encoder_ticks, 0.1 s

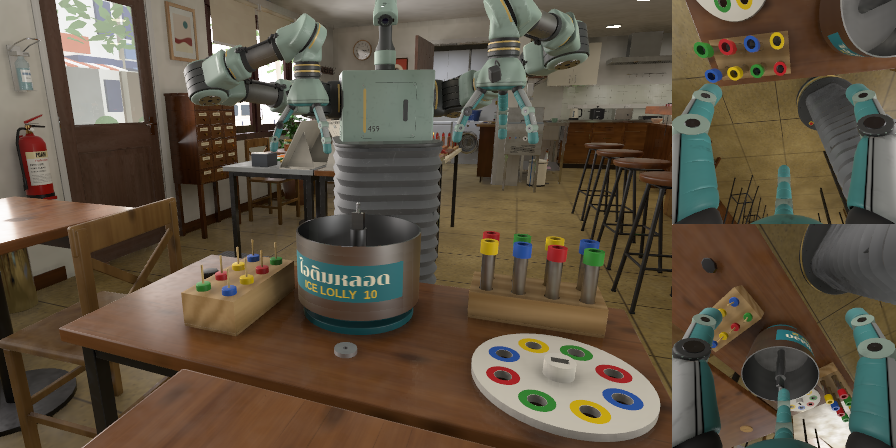R joints 96 50 -72 123 -125 136 115, 386 -232 1046, 0 0 -100, 0 100 0, 142, tips 0 -82 147, 71 41 147, -71 41 147. L joints 110 30 -94 87 -114 120 -74, 526 156 1072, 0 0 -100, 0 -100 0, 142, tips 0 82 147, 71 -41 147, -71 -41 147. Torso joints 332. Base. Camera 1433 -211 1129, -97 4 -25, 4 100 -1
3145,2617,1232,3446,631,3596,3355,142,0,-82,147,71,41,147,-71,41,147,3296,2391,983,3037,748,3412,1212,142,0,82,147,71,-41,147,-71,-41,147,332,0,0,2048

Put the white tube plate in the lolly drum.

3145,2611,1225,3435,627,3595,3350,142,0,-82,147,71,41,147,-71,41,147,3292,2389,979,3023,748,3410,1200,142,0,82,147,71,-41,147,-71,-41,147,332,25,15,2018
